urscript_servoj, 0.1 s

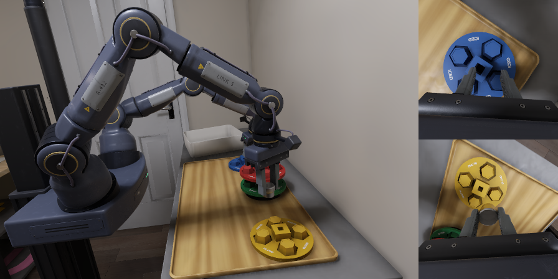R joints -12 46 -19 79 -7 56 62, 560 -225 969, 0 0 -100, -86 -50 0, 34. L joints 1 73 -11 45 -32 75 -52, 618 308 868, -19 35 -92, 88 48 -1, 45. Torso joints 578. Base. Camera 406 -795 1289, 2 96 -29, 99 -6 -10
servoj([-0.2037, 0.7995, -0.3353, 1.3810, -0.1293, 0.9797, 1.0816]) # right
rq_move(175) # right
servoj([0.0089, 1.2729, -0.1877, 0.7779, -0.5538, 1.3137, -0.9119]) # left
rq_move(151) # left
set_torso([0.578])
set_base([0.000, 0.000, 0.0000])

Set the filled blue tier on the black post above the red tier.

servoj([-0.1361, 0.7491, -0.2994, 1.3488, -0.1652, 1.0424, 0.8760]) # right
rq_move(198) # right
servoj([-0.0392, 1.2762, -0.2258, 0.8426, -0.6267, 1.2871, -0.9466]) # left
set_base([0.000, 0.000, -0.0001])
